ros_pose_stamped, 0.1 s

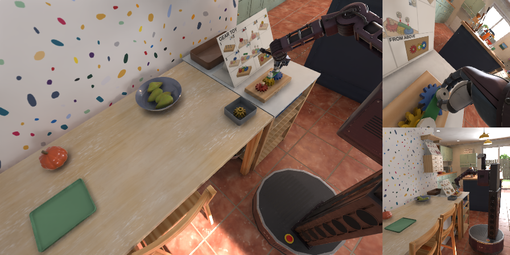R 574 -222 99, 0 1 -100, 17 -98 0, 23, tips 11 21 105, 20 56 105, 5 57 105, -8 36 49, -19 35 44. Base. Camera 54 601 809, 54 -24 -81, -54 -83 -11
pose: {position: {x: 0.5743, y: -0.2215, z: 0.0987}, orientation: {x: -0.996, y: -0.087, z: -0.002, w: 0.002}}
gripper: {position: 0.0233}
thumb: {thumb_x: 0.0111, thumb_y: 0.0205, thumb_z: 0.1046}
index: {index_x: 0.0197, index_y: 0.0562, index_z: 0.1051}
middle: {middle_x: 0.0050, middle_y: 0.0566, middle_z: 0.1048}
ring: {ring_x: -0.0084, ring_y: 0.0357, ring_z: 0.0487}
little: {little_x: -0.0186, little_y: 0.0346, little_z: 0.0441}
base: {forward: 0.0000, left: 0.0000, turn_left: 0.000}

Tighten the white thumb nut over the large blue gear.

pose: {position: {x: 0.5746, y: -0.2222, z: 0.0987}, orientation: {x: -0.990, y: -0.139, z: -0.002, w: 0.003}}
gripper: {position: 0.0307}
thumb: {thumb_x: 0.0121, thumb_y: 0.0169, thumb_z: 0.1046}
index: {index_x: 0.0198, index_y: 0.0601, index_z: 0.1050}
middle: {middle_x: 0.0050, middle_y: 0.0595, middle_z: 0.1048}
ring: {ring_x: -0.0085, ring_y: 0.0358, ring_z: 0.0490}
little: {little_x: -0.0181, little_y: 0.0354, little_z: 0.0440}
base: {forward: 0.0000, left: -0.0002, turn_left: 0.000}
